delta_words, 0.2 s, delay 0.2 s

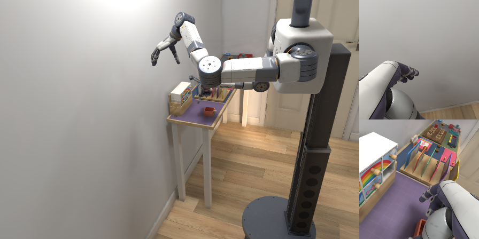R 80 900 1708, -30 95 11, 36 0 93, 50, tips 14 2 124, 15 91 126, 6 43 74, -10 40 66, -21 39 60. L -99 497 1351, 0 100 0, 99 0 -14, 96, tips 15 12 123, 21 -106 124, 4 -106 125, -13 -107 122, -28 -104 102. Camera 1020, -4 53 85, 100 7 0

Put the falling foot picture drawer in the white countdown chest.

R right 76 down 45 near 18 tipaway 1 ccw 3 tipleft 1 close 1t500500500i500500500m500500500r500500500l500500499 L left 1 tipaway 0
